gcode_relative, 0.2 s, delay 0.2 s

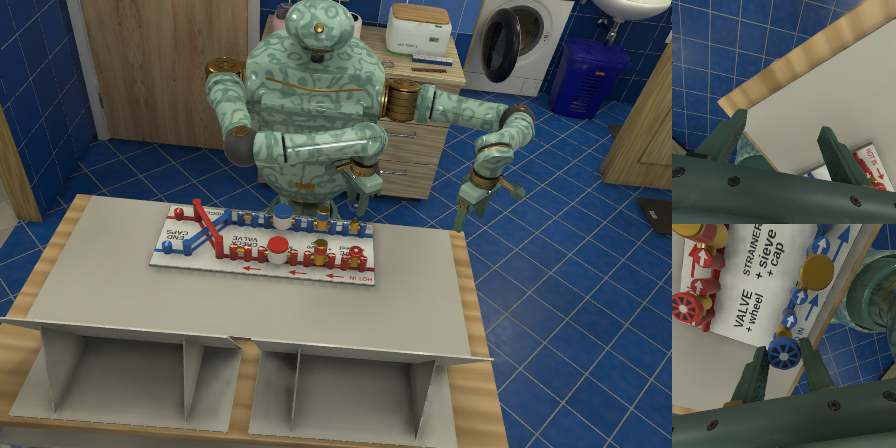R 366 140 130, -1 0 -100, -82 -57 1, 34. L 421 417 173, 0 1 -100, 71 -71 -1, 79. Base. Camera 1419 24 1045, -73 5 -68, -3 99 11

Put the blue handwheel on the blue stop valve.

T1 G91 G1 X0.3 Y0.7 Z-0.1 A0.0 B0.0 C0.0 S23.2
